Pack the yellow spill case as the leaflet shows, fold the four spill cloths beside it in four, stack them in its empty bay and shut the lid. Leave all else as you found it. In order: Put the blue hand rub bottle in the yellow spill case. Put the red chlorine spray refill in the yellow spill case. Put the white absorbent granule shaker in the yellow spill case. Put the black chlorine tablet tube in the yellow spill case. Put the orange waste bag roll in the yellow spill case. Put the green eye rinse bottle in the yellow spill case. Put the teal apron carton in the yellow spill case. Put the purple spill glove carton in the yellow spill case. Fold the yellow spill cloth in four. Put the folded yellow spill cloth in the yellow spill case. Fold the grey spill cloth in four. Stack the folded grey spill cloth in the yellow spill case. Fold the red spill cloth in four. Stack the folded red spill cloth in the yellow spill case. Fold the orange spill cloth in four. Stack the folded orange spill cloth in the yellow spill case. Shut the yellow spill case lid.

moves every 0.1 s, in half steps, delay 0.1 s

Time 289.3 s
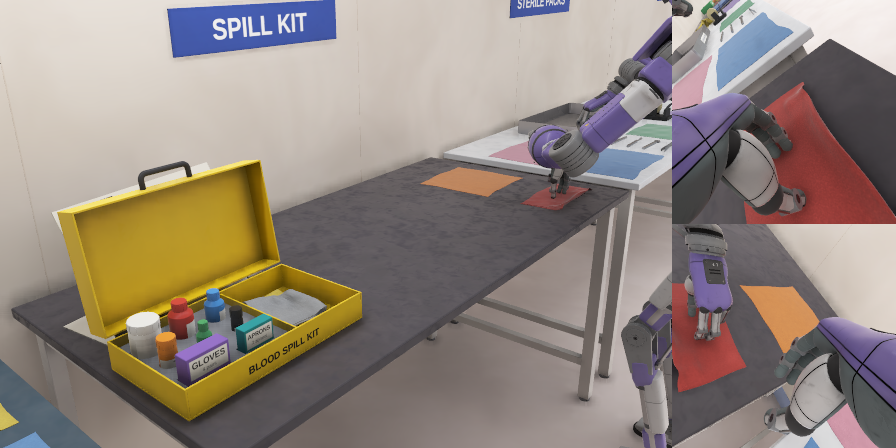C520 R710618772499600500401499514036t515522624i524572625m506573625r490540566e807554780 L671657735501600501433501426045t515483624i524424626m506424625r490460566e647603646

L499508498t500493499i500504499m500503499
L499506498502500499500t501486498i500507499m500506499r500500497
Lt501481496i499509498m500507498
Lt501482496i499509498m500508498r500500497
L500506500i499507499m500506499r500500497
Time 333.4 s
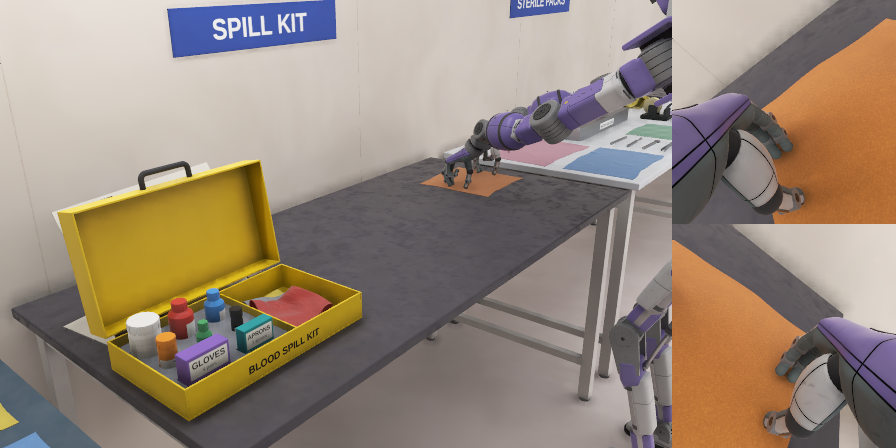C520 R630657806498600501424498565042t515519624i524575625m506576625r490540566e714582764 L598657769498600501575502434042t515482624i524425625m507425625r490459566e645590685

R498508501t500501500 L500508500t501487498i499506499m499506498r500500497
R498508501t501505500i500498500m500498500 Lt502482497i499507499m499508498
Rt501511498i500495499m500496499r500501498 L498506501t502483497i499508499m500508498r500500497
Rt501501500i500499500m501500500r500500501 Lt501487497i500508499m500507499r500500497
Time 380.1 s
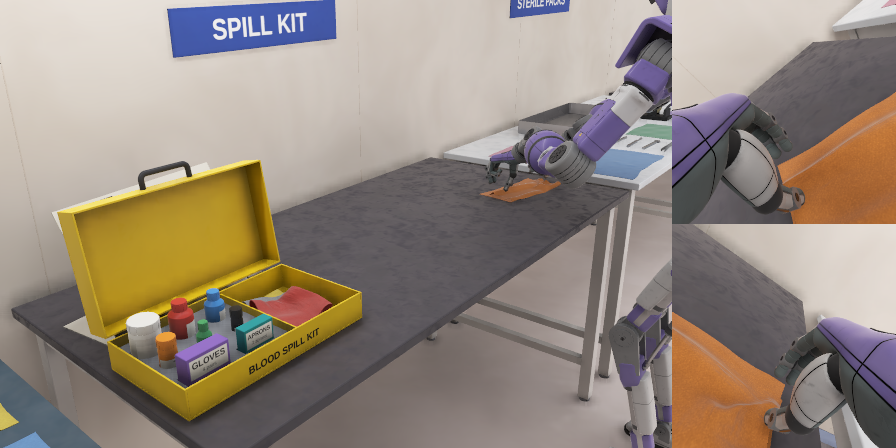C520 R668649773485597517436477573036t515522625i524572626m506572625r490540566e758589778 L626649742487597519556523420043t515482624i523424626m506424626r490460566e642607638

R521452512495476494500e536446525 L511470504495526498500e465464497
R528456518497474493500e546444523 L514480507496530500500
R533458522497472493500 L519488511496534500500
R536460525496470491500 L520498510495534498500
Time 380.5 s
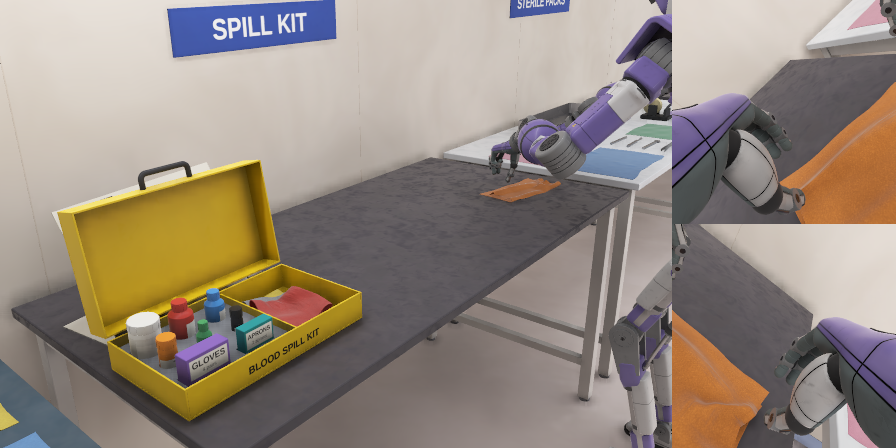C520 R672639776487598512423482561036t515521625i524572626m506572625r490540566e766578783 L628642743491598518539520410044t515483624i523424626m506424626r490460566e635600637

R537456527496470491500 L521494512496534500500
R537460527493470490500 L521494512496534500500
R536462525493470490500 L521496512496536500500
R534462526496472491500 L519496511495534498500
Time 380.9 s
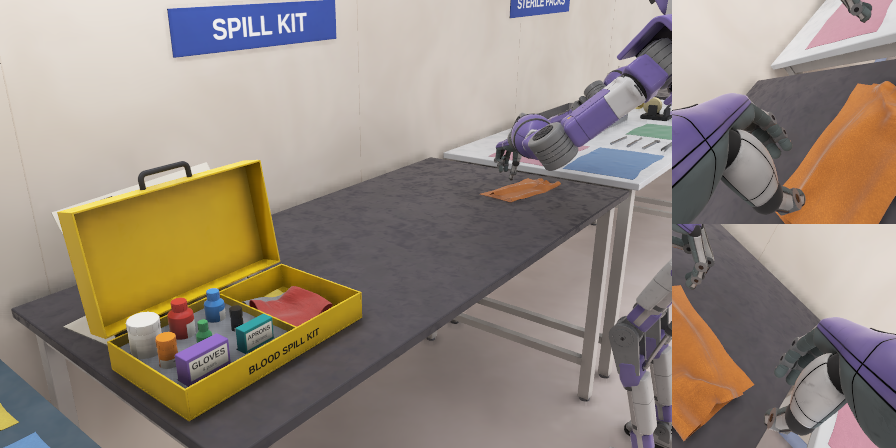C520 R680631781492599506410490543036t515521625i524572626m506572625r490540566e777566785 L633642745495599516516517403044t515483624i523424626m506424626r490460566e631595639

R533462524496472491500 L521496512495534498500
R530466521497474493500 L521494512496534500500
R526470518497478493500 L521494512496536500500
R522478514497482495500 L521494512496536500500
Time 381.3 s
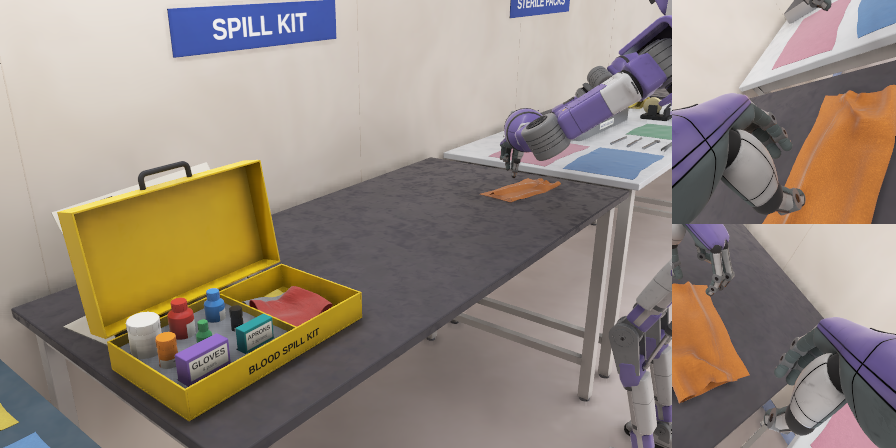C520 R687623785496600502403496525036t515521625i524572626m506572625r490540566e785558784 L638641748499599513491513401044t515483624i523424626m506424626r490460566e628590644

R516482510497486495500 L522496514496536500500
R512488507498490496500 L521498512494534501500
R507492506499494498500 L521498512494534501500
R504494503 L520498510496532500500
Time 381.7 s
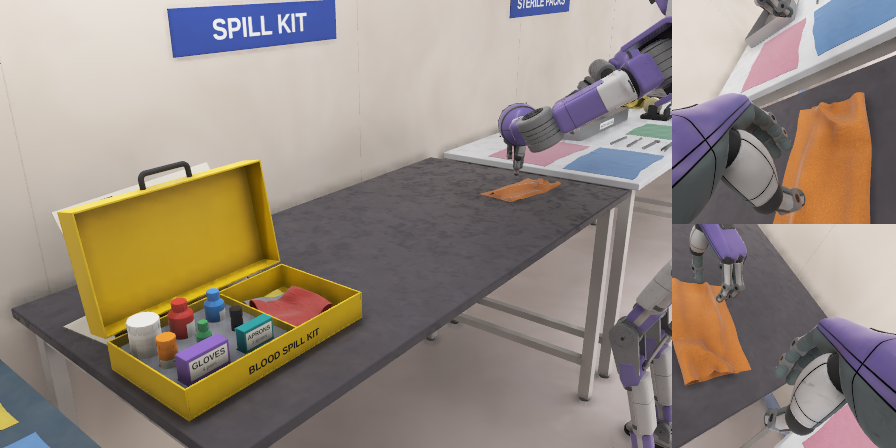C520 R691619788500600501401500514036t515521625i524572626m506572625r490540566e788555783 L642640750502600509466509406044t515483624i523424626m506424626r490460566e626587651

L518500509497530499500
L512506507496526500500
L511512508496524502500
R500502500 L510516506497524504500
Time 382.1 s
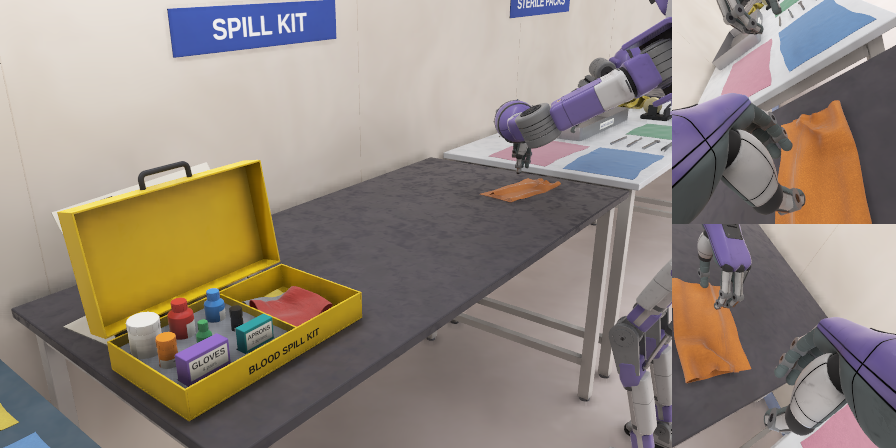C520 R691618788500600501401500513036t515521625i524572626m506572625r490540566e789555783 L646640752504600506446507416044t515483624i523424626m506424626r490460566e627586657

L507518506497522504500
L508518507496522502500
L507518506496524502500e510496531
L507516506498520501500
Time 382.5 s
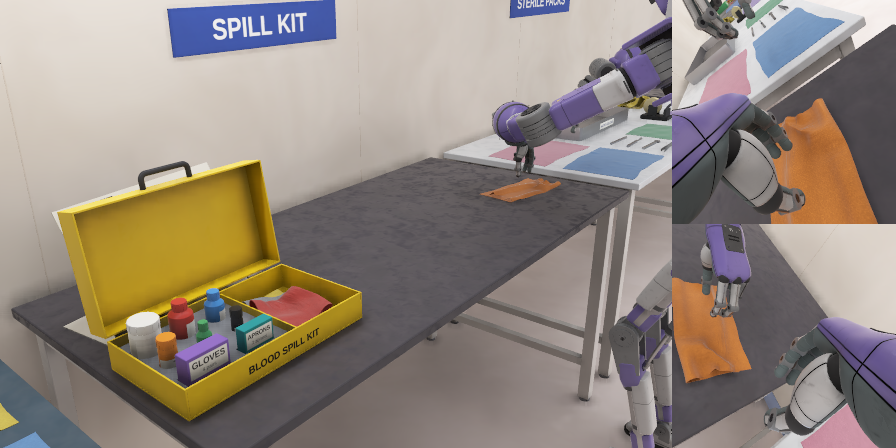C520 R691618788500600501401500513036t515521625i524572626m506572625r490540566e789555783 L648644753503600503433504426044t515483624i523424626m506424626r490460566e629587664

L507514506498518501500
L505512502498512501500
L501506502499508503500
hold
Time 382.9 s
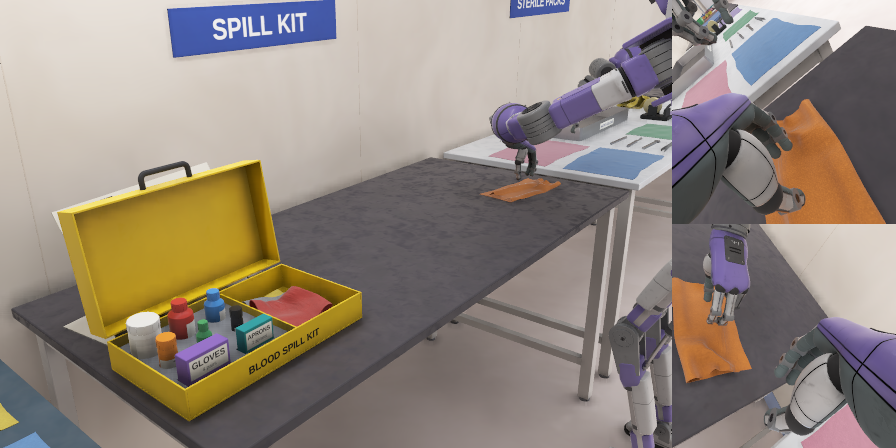C520 R691618788500600501401500513036t515521625i524572626m506572625r490540566e789555783 L649647754502600501424502436044t515483624i523424626m506424626r490460566e631587669

hold
hold
L501512502
L504526503500502500500
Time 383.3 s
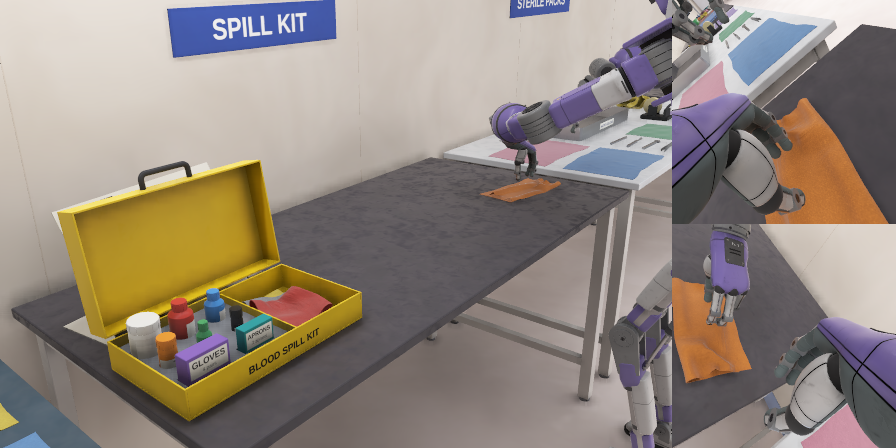C520 R691618788500600501401500513036t515521625i524572626m506572625r490540566e789555783 L649647754501600501423502437044t515483624i523424626m506424626r490460566e632587669

L504534503
L503534501500502500500
L502528499
L500520500
